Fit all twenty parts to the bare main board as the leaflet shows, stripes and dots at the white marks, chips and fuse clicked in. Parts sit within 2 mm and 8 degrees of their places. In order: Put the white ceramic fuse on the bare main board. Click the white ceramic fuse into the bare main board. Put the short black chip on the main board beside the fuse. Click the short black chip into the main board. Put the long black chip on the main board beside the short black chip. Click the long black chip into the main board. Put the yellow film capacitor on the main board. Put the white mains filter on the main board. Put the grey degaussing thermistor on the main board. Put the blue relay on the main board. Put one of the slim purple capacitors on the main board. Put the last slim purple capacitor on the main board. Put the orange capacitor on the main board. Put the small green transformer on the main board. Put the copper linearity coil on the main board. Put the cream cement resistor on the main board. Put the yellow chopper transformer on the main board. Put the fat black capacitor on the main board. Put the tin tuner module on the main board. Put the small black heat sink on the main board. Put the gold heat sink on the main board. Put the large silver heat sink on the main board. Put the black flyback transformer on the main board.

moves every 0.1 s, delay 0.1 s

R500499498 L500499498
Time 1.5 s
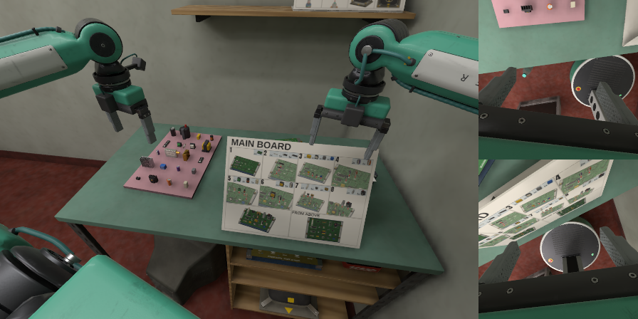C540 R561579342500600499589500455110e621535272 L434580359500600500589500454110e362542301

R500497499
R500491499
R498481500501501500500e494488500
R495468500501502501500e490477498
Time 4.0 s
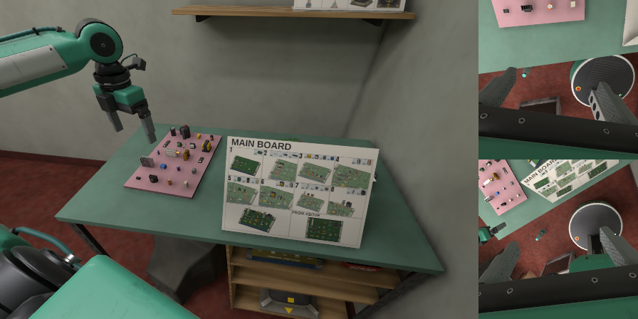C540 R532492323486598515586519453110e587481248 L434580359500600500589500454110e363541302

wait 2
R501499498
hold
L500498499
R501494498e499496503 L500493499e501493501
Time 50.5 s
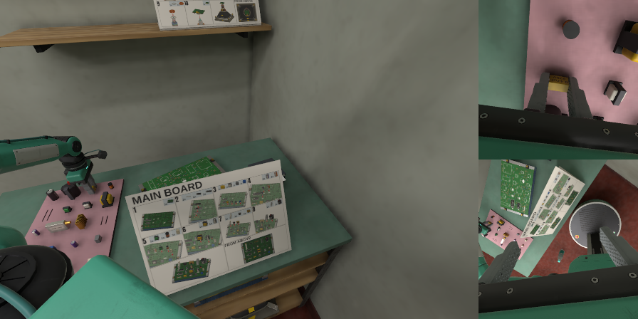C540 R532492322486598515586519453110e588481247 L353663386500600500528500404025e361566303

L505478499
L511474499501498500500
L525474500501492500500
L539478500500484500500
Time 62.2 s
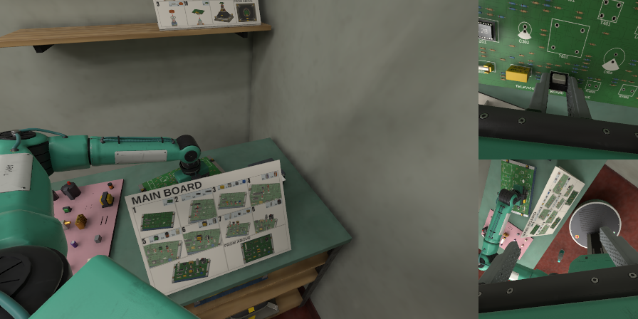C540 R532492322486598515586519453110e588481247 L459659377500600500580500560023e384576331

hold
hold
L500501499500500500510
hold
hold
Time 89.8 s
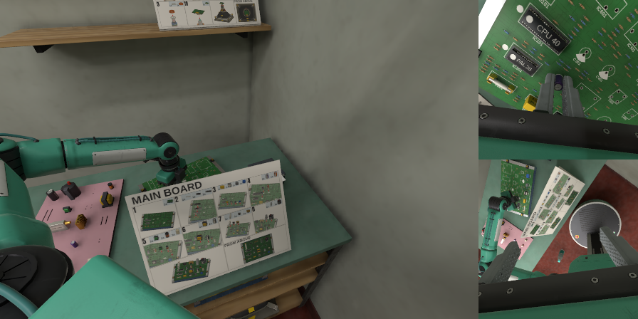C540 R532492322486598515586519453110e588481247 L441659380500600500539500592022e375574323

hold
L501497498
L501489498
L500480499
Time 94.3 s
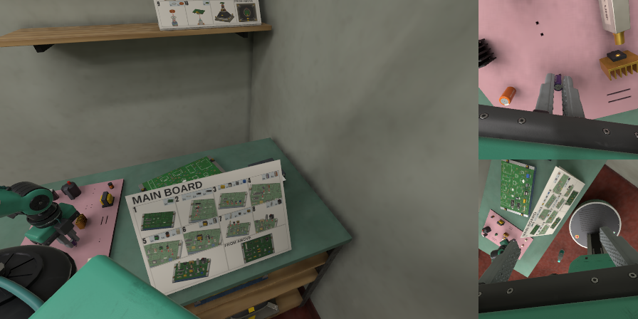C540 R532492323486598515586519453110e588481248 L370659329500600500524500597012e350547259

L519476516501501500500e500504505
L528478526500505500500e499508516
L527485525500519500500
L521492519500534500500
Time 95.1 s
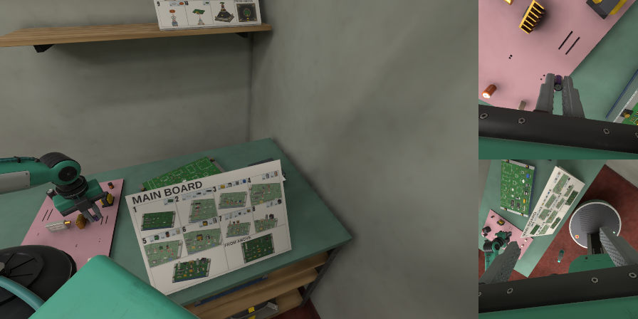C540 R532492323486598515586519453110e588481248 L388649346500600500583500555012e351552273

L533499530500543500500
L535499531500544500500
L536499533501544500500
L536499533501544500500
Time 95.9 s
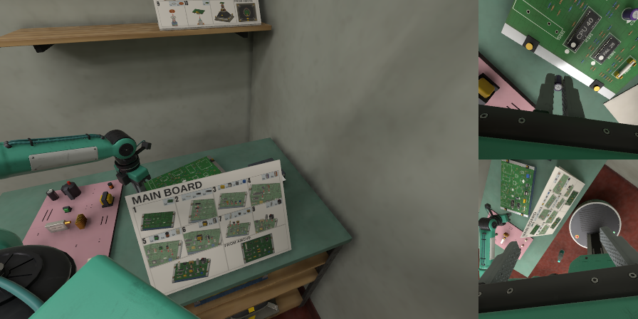C540 R532492322486598515586519453110e588481247 L417649374500600500572500431012e361565304

L525500522501544500500
L521500518501543500500
L519500517501538500500e515506522
L519501517500531500500
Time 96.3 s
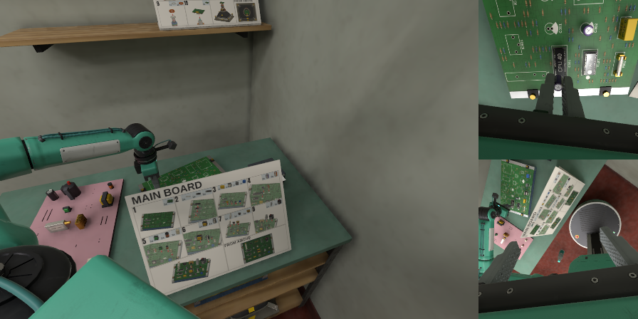C540 R532492322486598515586519453110e588481247 L426650383500600500522500402012e368569314

L522504520500518500500
L524509520500507500500
L518510515
L509510507
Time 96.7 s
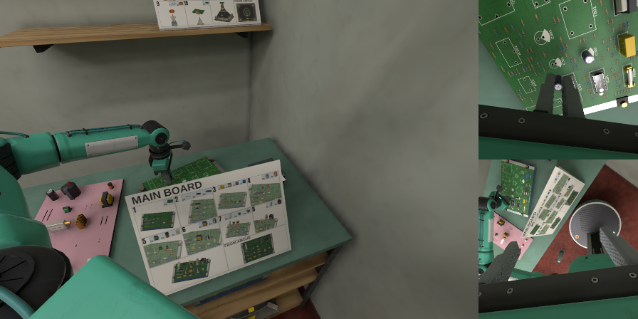C541 R532492322486598515586519453110e588481247 L434653390500600500511499401012e375573323

L503506501
hold
hold
L500499499
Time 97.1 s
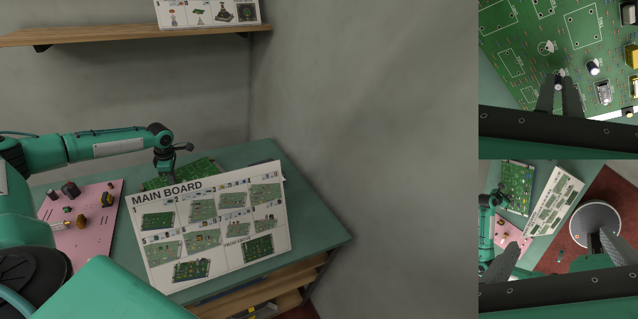C540 R532492322486598515586519453110e588481247 L434655390500600500511500401012e376574324

hold
hold
L500499499
L501500499
L501501499
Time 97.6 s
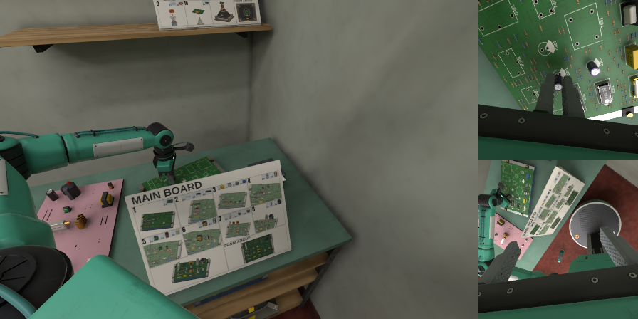C540 R532492322486598515586519453110e588481247 L434656391500600500511500401012e376574324

L501503499
L500504499
L500504499
L500503499
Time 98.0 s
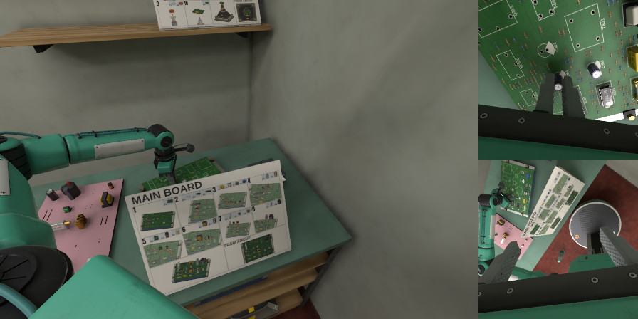C540 R532492322486598515586519453110e588481247 L434657391500600500511500401012e377574324

L500503499
L500502499
hold
hold
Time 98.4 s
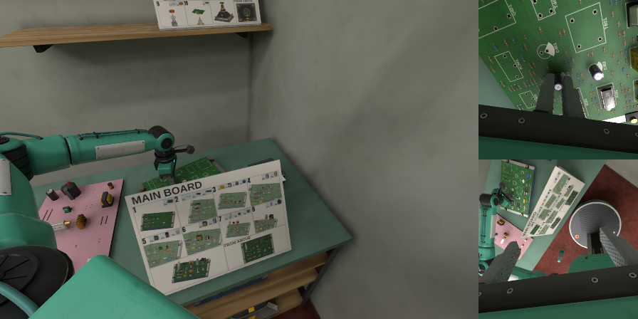C540 R532492322486598515586519453110e588481247 L434659391500600500511500401012e377575324

hold
L500501499500500500510
hold
hold
hold
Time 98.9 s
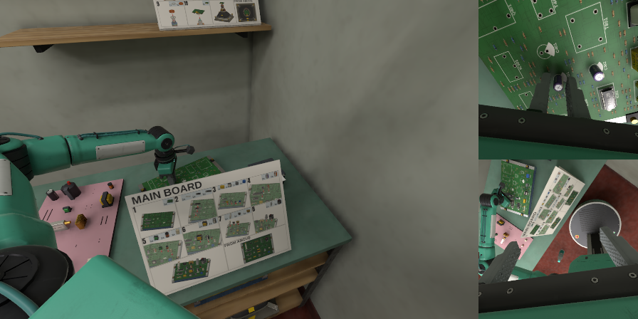C540 R532492322486598515586519453110e588481247 L434659391500600500511500401022e377575324

L501493498
L501485498
L498480495500500500509
L493479489500499501500
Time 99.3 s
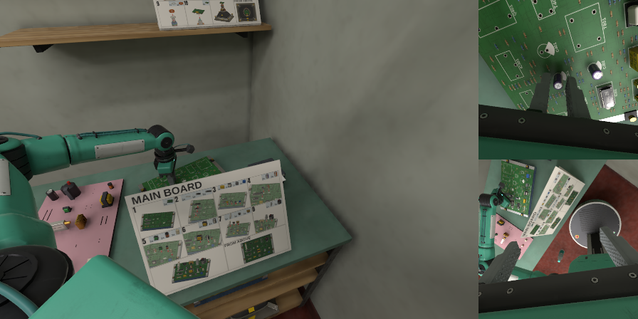C541 R532492322486598515586519453110e588481247 L434655390500600500511500401026e376573323

L485483478500495500500
L476491465500491500500
L468497455500489500500
L464498451500488500500
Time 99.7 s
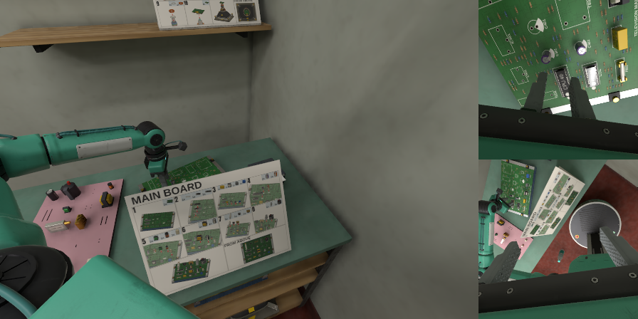C541 R532492322486598515586519453110e588481247 L427651380500600500520500402031e366568311

L463499449500487500500
L464499448500487500500
L464499448500487500500e478479450
L463499447499488500500
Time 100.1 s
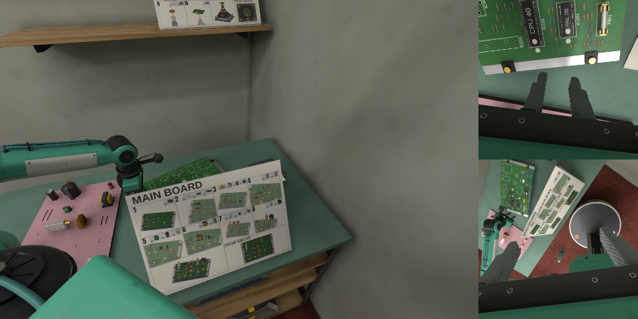C540 R532492322486598515586519453110e588481247 L412651359499600501537501407031e355559291

L463499448499488499500
L463499447499487500500
L463498448500486500500e493477445
L463499448500486500500e497479446
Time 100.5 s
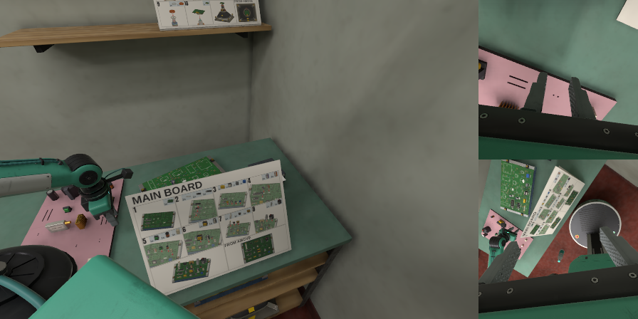C540 R532492322486598515586519453110e588481247 L396651337500600500554500416031e351549268

L465501450500485500500e500480449
L468502453499485500500e503481456
L472504460499489500500e504485463
L476507467500494500500e505489474
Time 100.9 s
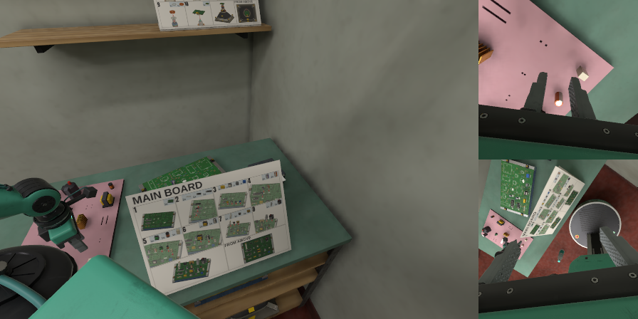C540 R532492323486598515586519453110e588481248 L382652318500600500571500429031e352541249

L483509476e503494484
L491510486e501499496
L496509493e499502501
hold
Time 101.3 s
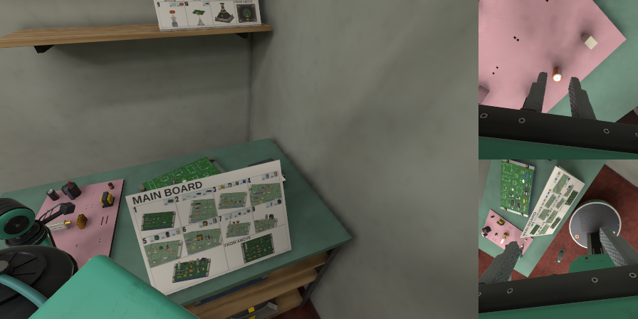C540 R532492323486598515586519453110e588481248 L376656310500600500573500431031e352540245

hold
hold
hold
L500505500
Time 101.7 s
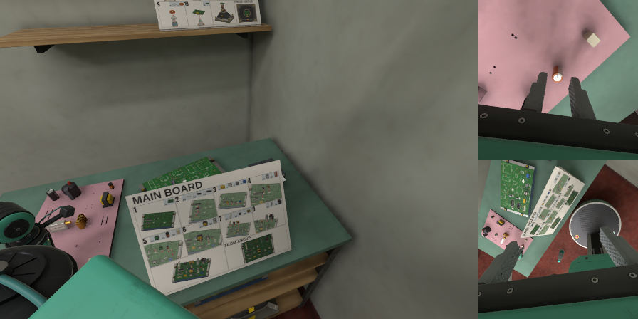C540 R532492323486598515586519453110e588481248 L376657309500600500573500431031e352540245

L500511500
L500513500
L501511499
L501507499
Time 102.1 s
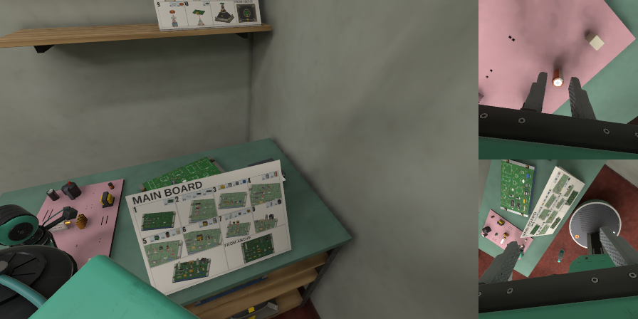C540 R532492323486598515586519453110e588481248 L376661310500600500573500431031e351542248

L500504499
L500501499
hold
hold
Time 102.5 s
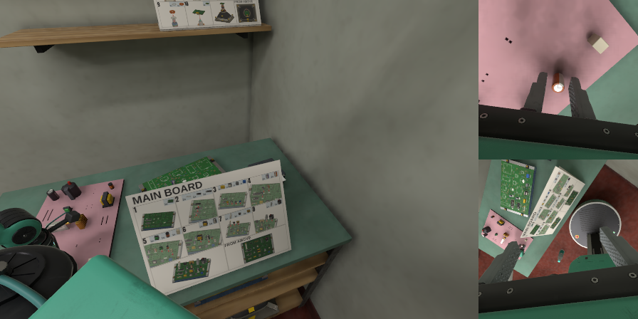C540 R532492323486598515586519453110e588481248 L376663310500600500573500431031e351542249

L500499499500500500477
hold
hold
hold
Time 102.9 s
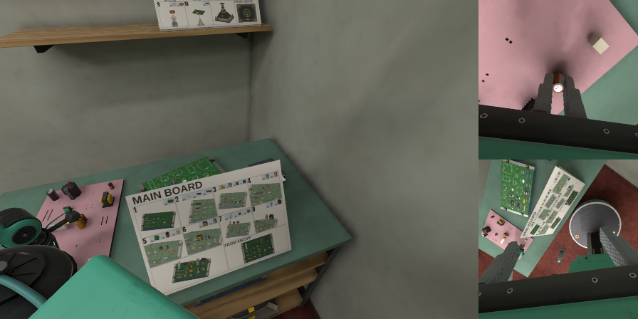C540 R532492323486598515586519453110e588481248 L375663310500600500573500431015e351542249

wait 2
L501493499
L501485499e502496491
L502477500e503494487
L505471504e503493488
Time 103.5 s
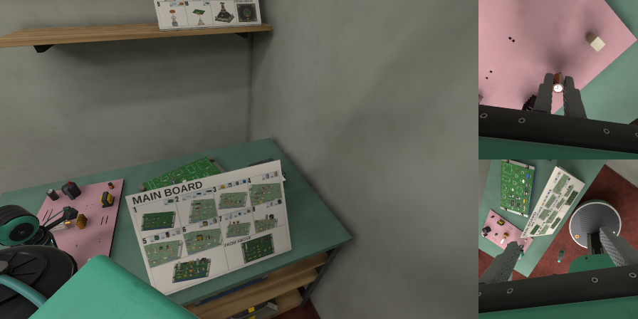C540 R532492323486598515586519453110e588481248 L376658310500600500573500431015e352540246

L513466515e502495499
L522464528500502500500e499500511
L531471540500514500500e496509530
L537482547500525500500e494516545
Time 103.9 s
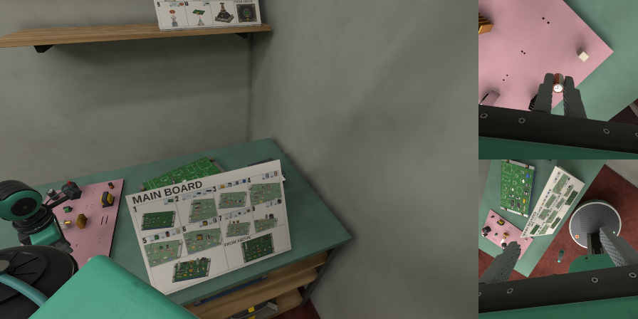C540 R532492323486598515586519453110e588481248 L386644323500600500563500422015e352540250

L540491551500528500500e496523557
L541496552500526500500e500526562
L542498553501523500500e505528564
L543499553501522500500e509529563
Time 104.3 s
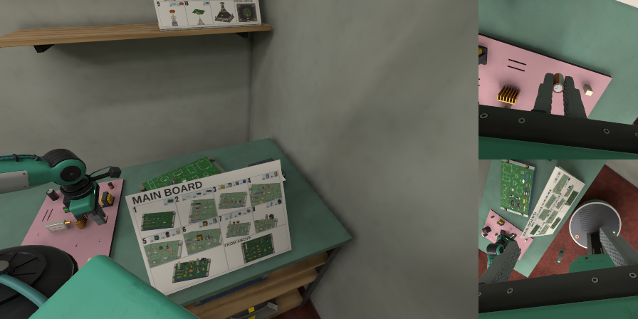C540 R532492323486598515586519453110e588481247 L400642342500600500535500406015e351550274

L543499553501522500500
L542499553501521500500
L542499552501521500500
L542499552500522500500
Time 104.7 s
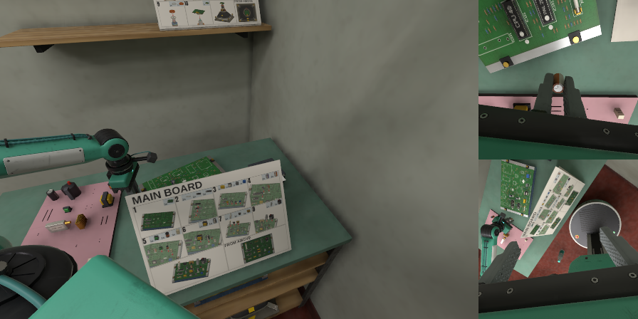C540 R532492322486598515586519453110e588481247 L418642365500600500504500400015e359562299

L541500552500525500500
L540502551501527500500
L536506545501524500500e536518545
L532510539501518500500e534516537
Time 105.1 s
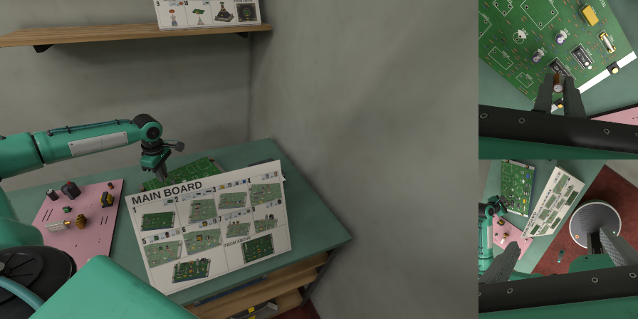C541 R532492322486598515586519453110e588481247 L434644386500600499468499405015e373572320

L525516531502509500500e530516529
L518523522501503500500e525515522
L510522513
L504516505
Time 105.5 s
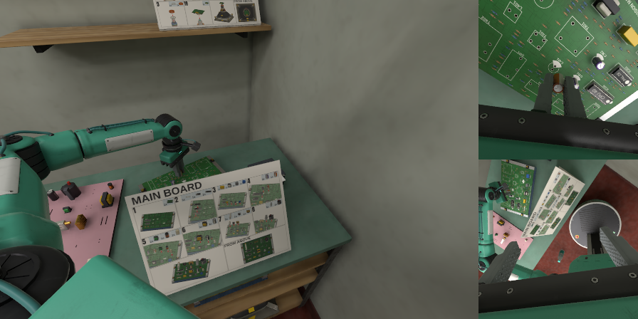C541 R532492322486598515586519453110e588481247 L442652397500600499460500408015e383577329

L500509499
hold
hold
hold
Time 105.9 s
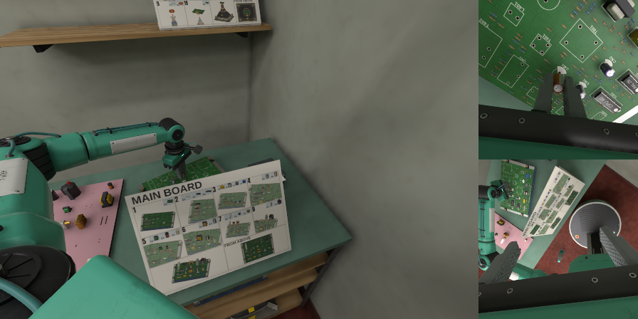C540 R532492322486598515586519453110e588481247 L442655397500600500460500408015e383578329

L500500499
L500501500
L500502499
L501502499
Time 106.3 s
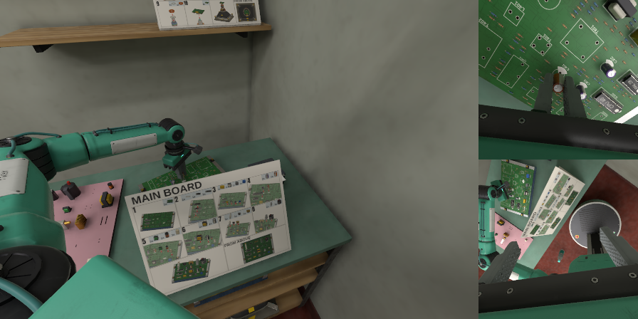C541 R532492322486598515586519453110e588481247 L442656398500600500460500408015e383579330

L501503498
L500503499
L500504499
L501504499
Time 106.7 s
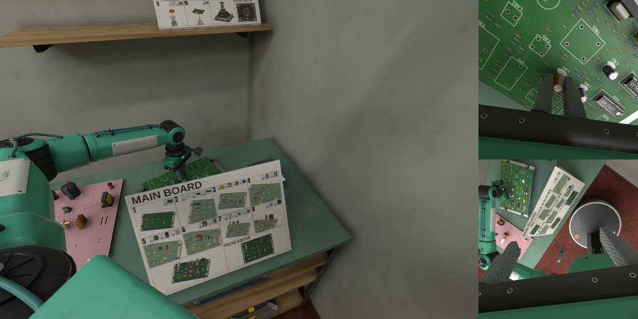C540 R532492322486598515586519453110e588481247 L442657398500600500460500408015e384579330

hold
hold
hold
L501501499500500500511
hold
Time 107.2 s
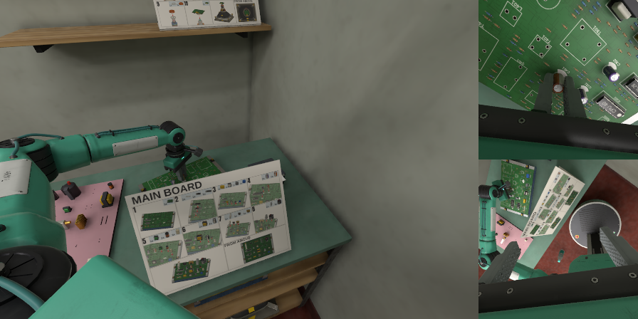C540 R532492322486598515586519453110e588481247 L442658398500600500460500408015e384580330

hold
hold
L500496498
L500489498
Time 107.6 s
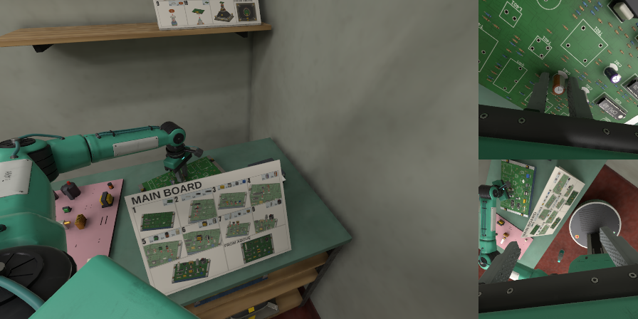C541 R532492322486598515586519453110e588481247 L442658398500600500460500408026e384580330

L499481498500500500506
L492477496500499500500
L482479493500497501500
L466486487500493500500
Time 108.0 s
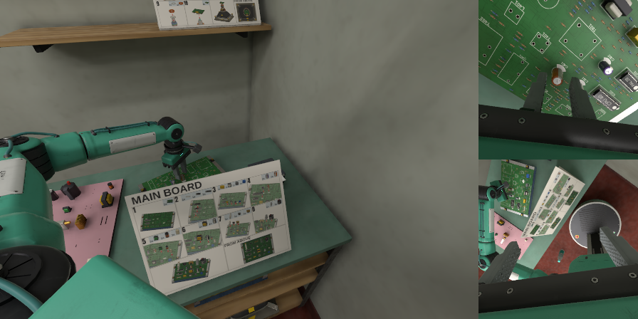C541 R532492322486598515586519453110e588481247 L440651397500600500461500408032e380577327

L452494482500490500500
L441499478500488500500
L438499477500488500500
L437498476500488500500
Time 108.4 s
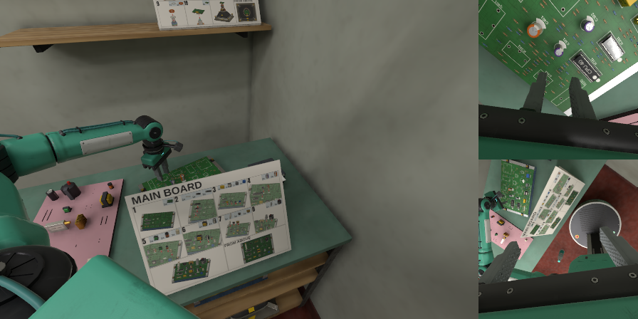C540 R532492322486598515586519453110e588481247 L419649389500600500475500403032e367570313

L437498477500487500500
L438499477500487500500
L438499477500487500500
L437499476500488500500
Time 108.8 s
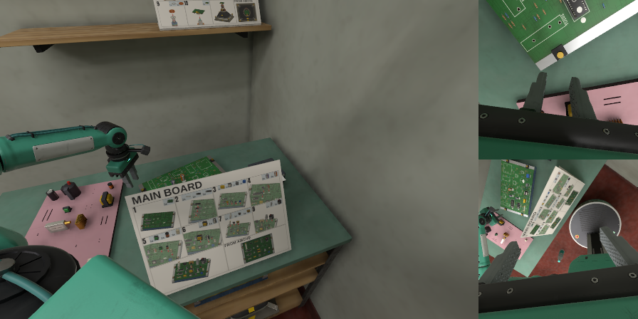C540 R532492322486598515586519453110e588481247 L393649380500600500494500400032e358561298

L437499476500487500500e488486472
L437499476500486501500e490489473
L439500477500485500500
L442502478500485500500
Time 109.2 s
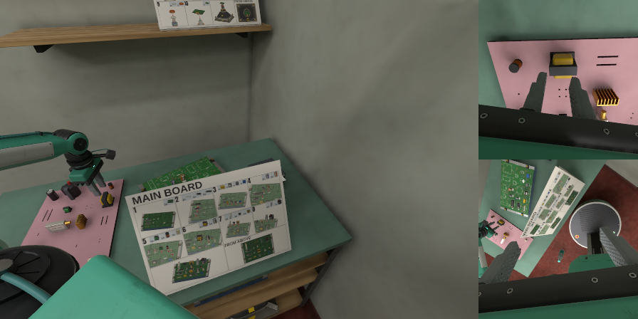C540 R532492322486598515586519453110e589481247 L367650371500600500513500401032e354555286

L448505481500487501500
L457510484500492501500
L466515487
L480516491
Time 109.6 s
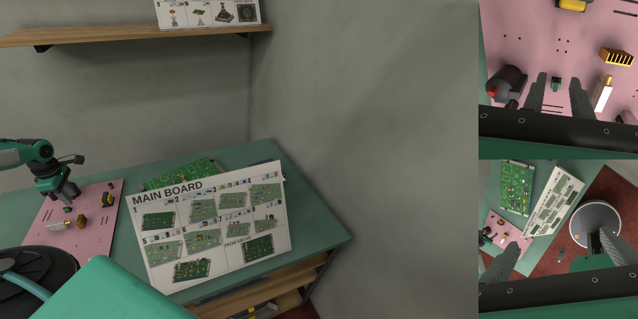C540 R532492323486598515586519453110e589481247 L347653363500600500528500404032e353553283

L492514495
L498507498
hold
hold
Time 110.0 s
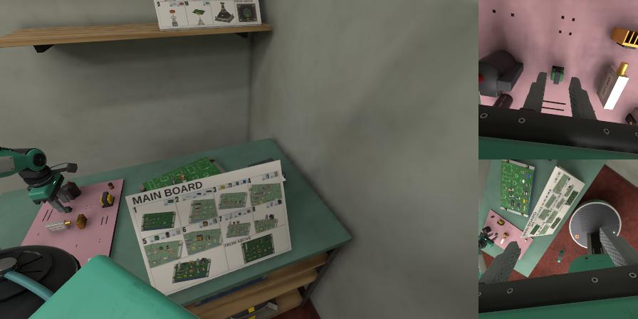C540 R532492322486598515586519453110e589481247 L343658362500600500528501404032e353554284

hold
L501504499
L502509500
L502512501
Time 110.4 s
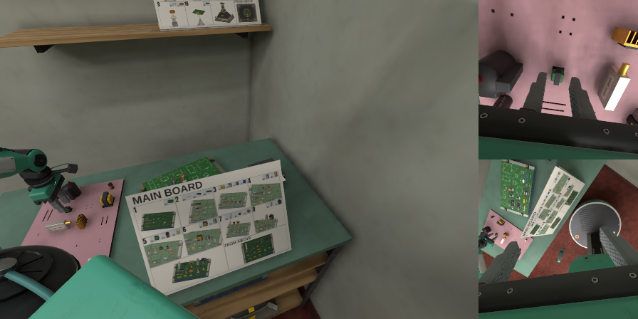C540 R532492322486598515586519453110e589481247 L343660362500600500528500404032e354555285

L500510500
L500506499
L501503498
hold
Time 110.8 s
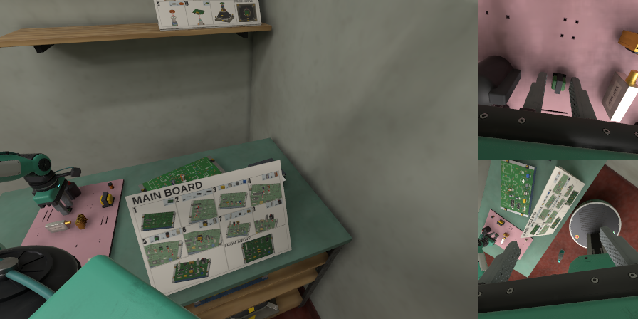C540 R532492322486598515586519453110e589481247 L343664362500600500528501404032e354556287

hold
hold
L500498499500500500477
hold
hold
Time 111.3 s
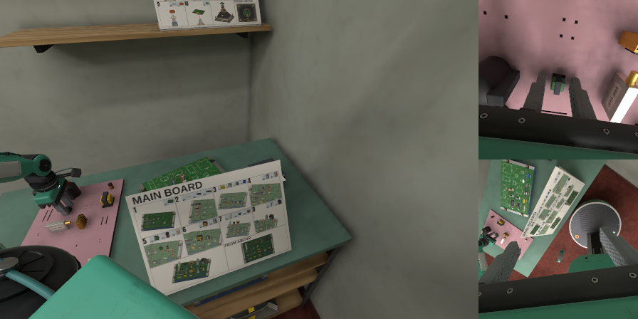C540 R532492322486598515586519453110e589481247 L343664362500600500528500404017e354556287

L501499499
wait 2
L500493499
L501486499
L502478500
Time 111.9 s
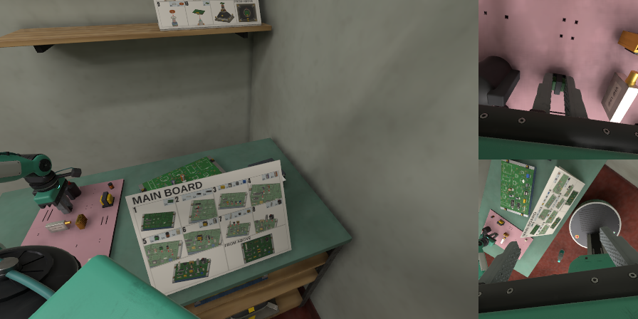C540 R532492322486598515586519453110e589481247 L343662362500600500528500404017e354555286

L505473502
L515466508
L528463514500499500500
L541469522500496500500
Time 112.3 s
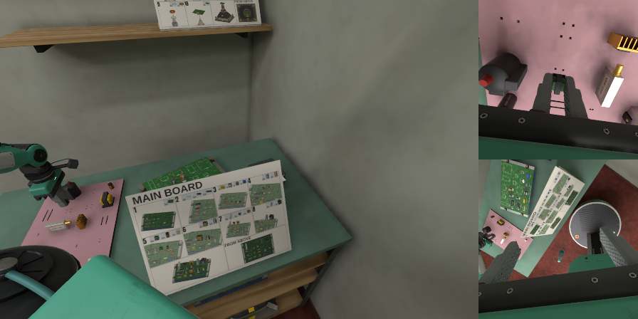C540 R532492322486598515586519453110e589481247 L347651365500600501528501404017e353553283

L550479527500494500500
L555488531500493500500
L557494531500493500500
L558498529500494499500
